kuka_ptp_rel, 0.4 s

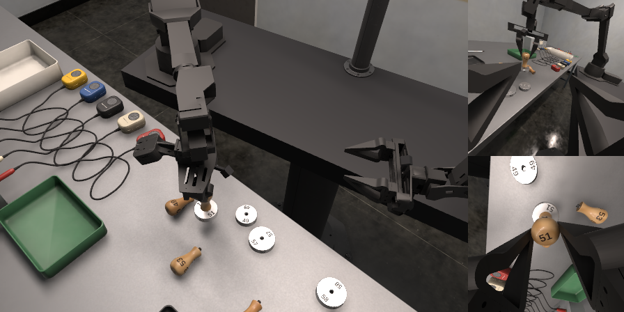R joints 43 40 55 0 84 106, 452 -100 118, 0 1 -100, 89 46 0, 33. L joints 44 7 150 152 69 11, 285 131 177, 35 -94 1, -94 -35 0, 66. Camera 796 194 756, -54 -35 -76, -53 85 -1

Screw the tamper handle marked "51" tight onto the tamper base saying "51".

R: PTP_REL {A1 0.82, A2 -3.33, A3 2.10, A4 0.00, A5 1.51, A6 -43.55}
R: GRIP(23.2)
